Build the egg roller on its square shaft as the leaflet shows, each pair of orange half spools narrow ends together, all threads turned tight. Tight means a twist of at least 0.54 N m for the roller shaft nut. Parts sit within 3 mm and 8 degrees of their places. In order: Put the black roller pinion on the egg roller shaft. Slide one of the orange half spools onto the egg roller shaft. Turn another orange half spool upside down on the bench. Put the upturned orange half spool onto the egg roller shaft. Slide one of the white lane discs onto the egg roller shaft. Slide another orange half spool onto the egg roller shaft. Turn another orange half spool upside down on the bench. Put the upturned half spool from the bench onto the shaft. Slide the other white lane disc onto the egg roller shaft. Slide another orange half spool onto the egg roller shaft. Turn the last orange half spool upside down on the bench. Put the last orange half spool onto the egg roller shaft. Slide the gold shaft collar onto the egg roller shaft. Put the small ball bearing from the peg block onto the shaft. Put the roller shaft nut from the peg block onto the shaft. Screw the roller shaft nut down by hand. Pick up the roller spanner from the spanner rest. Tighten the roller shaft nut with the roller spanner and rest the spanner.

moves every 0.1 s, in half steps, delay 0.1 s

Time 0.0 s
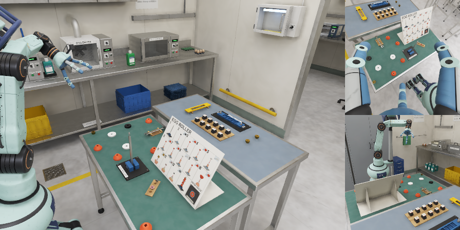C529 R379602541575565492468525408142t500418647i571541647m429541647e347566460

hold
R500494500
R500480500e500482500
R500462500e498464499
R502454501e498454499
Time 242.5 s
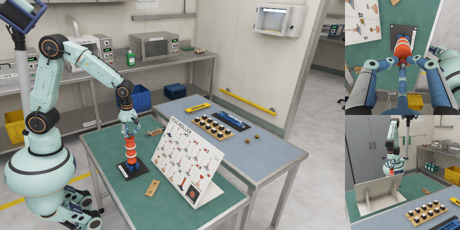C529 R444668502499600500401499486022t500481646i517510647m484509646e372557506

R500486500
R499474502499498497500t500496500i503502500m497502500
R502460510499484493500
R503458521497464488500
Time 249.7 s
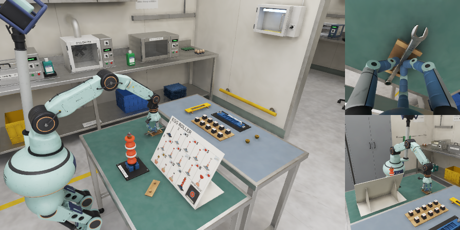C529 R469722595500600500442500582005t500485645i505507642m495507642e410612551

hold
hold
Rt500525484i478484480m522484480
R500500500t500525485m521484481
R500498500
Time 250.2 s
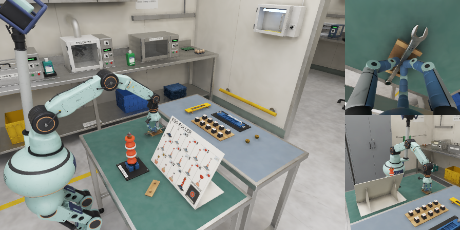C529 R469722595500600500442500582005t500485645i505507642m495507642e410612551

R500496500
R500494500t500524485i479484481
hold
Rm521484482
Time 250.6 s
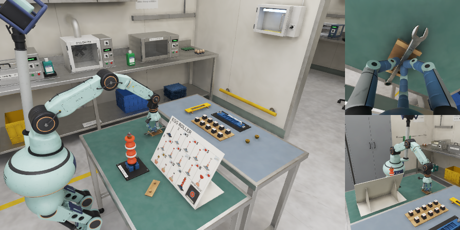C529 R469721595500600500442500582005t500486645i505507642m495507642e410611551

Rt500523486
hold
Rm520484482
Ri479484481
Ri480484482
R500502500
R500504500
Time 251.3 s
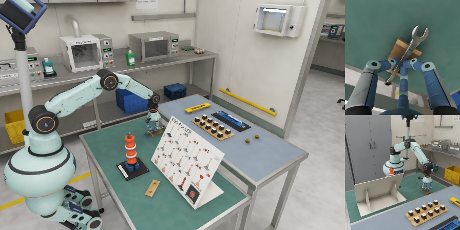C529 R469721595500600500442500582005t500486645i505507642m495507642e410611551

R500504500
Rt500522487i480485482m520485483
Rt500517491i486488489m514488489
Rt500504498i500496499m500496499
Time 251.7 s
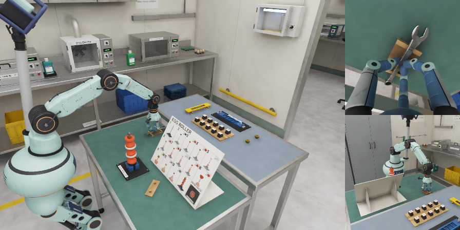C529 R469722595500600500442500582005t500486645i505507642m495507642e410612551

Rt500495502i511503504m490502504
Rt500494502i512503504m488503504
R500502500t500495501i512503504
Rt500495500i511503502m490503502
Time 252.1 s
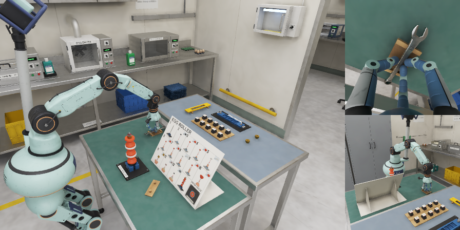C529 R469722595500600500442500582019t500481647i514509646m486509645e410612551

Rt500497500i505502501m495502501
Rt500499500i501501500
hold
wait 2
R500504500502500501500
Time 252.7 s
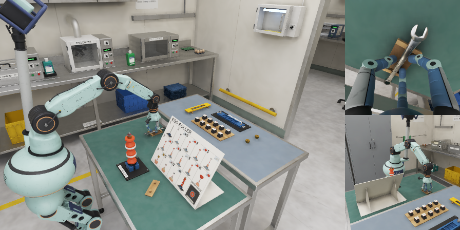C529 R469722595500600500442500582029t500477647i520511647m480511647e410612551

R502506501t500505500i495497500m505497500
hold
Rt500505500i495497500m505497500
Rt500504499i495497498m505497498
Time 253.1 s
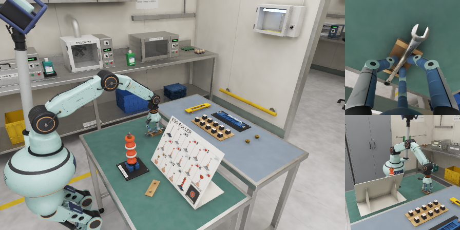C529 R469723595500600501442500582020t500482647i516509647m484509647e410612551

Rt500512495i486491492m514492492
Rt500518490i478487485m522487485
Rt500516491i483489489m517489489
Rt500508496i491495495m509495495
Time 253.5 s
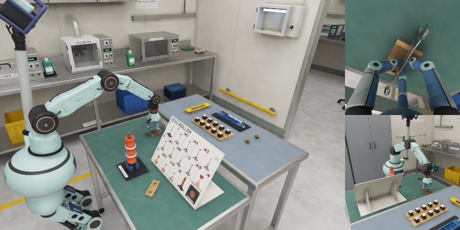C529 R469723595500600501442499582000t500493642i505501641m494502641e410612551

Rt500503500i494499498m506498498
Rt500499502i499502501m501500501
Rt500496502i503503502m497502502
Rt500498501i502502502m498502502
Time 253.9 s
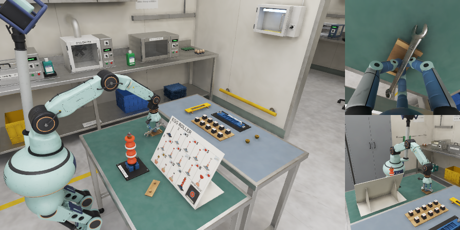C529 R469723595500600501442499582001t500490644i507503643m493503643e410612551

hold
Rt500500501i501501502
Rt500498501i503502502m498502502
Rt500498501i504502502m497502502
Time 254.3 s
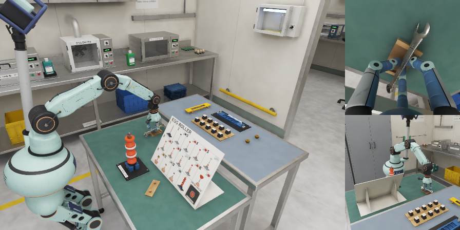C529 R469723595500600501442499582006t500488646i509505645m491505645e410612551

Rt500498501
R500498500
R500496500
R500494500
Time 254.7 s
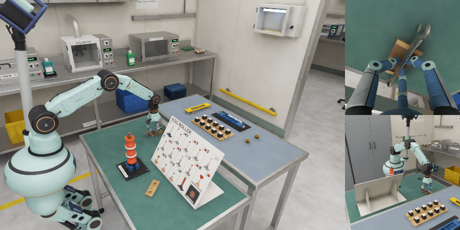C529 R469722595500600501442499582011t500486647i512507647m488507646e410612551

R500494500
hold
hold
hold
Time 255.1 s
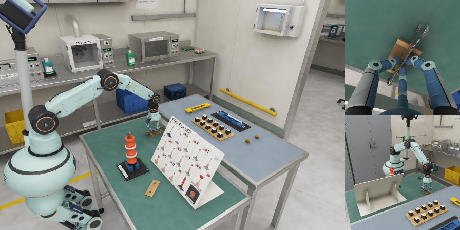C529 R469721595500600501442499582012t500486647i512507647m488507646e410612551

R500502500
R500506500
hold
Rt500497500i503502500m496502500
hold
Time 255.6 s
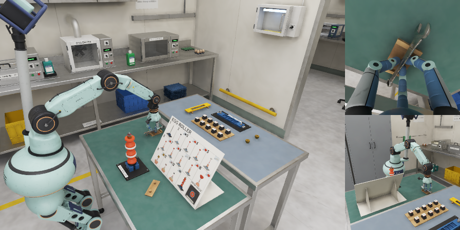C529 R469722595500600501442499582012t500486647i512507647m488507646e410612551

Rm497501500
hold
Rt500497500i503502500m498501500
Rm498501500
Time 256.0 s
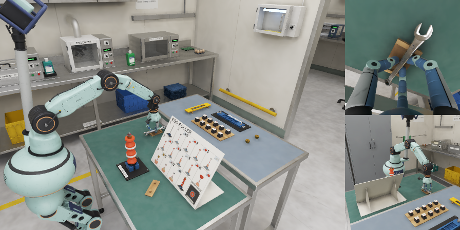C529 R469722595500600501442499582019t500483647i515509647m485509646e410612551

Ri502501500m498501500
hold
Rt500497500i502501500m497502500
hold
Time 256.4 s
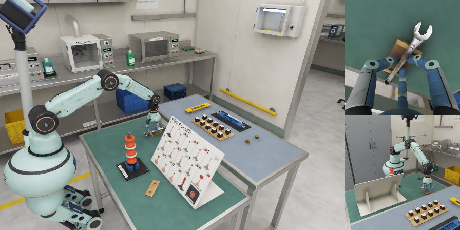C529 R469722595500600501442499582024t500480647i517510647m483510646e410612551

Ri502501500m498501500
hold
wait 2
R498504499500498500500
R498506499498498499500t500506500i495497500m504498500
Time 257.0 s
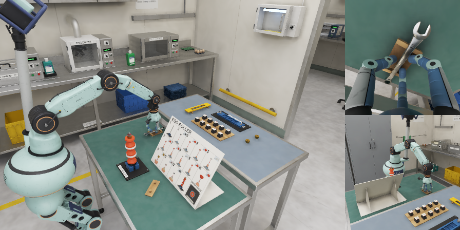C529 R469722595500600501442499582029t500477647i519511647m481511646e410612551

hold
Rt500506500i495497500m504498500
Rt500503499i496498498m503498499
Rt500510495i488493493m511493494
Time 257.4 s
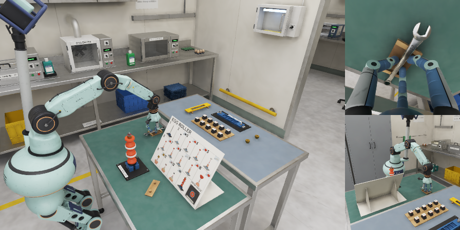C529 R469723595500600500442500581020t500483647i516510647m484510647e410612551

Rt500516491i481488487m518489488
Rt500514492i484490490m516490490
Rt500508496i491494495m509494495
Rt500505498i493496497m508496497
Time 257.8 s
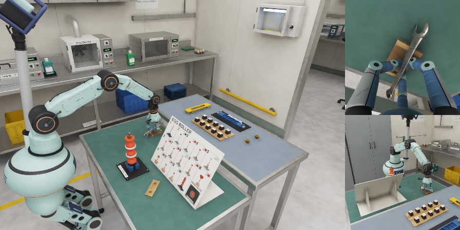C529 R469723595500600500442500581000t500493642i505502640m494503641e410612552

Rt500501501i498500500m503499500
Rt500498502i502502502m498502502
Rt500498502i503503503m497503502
hold
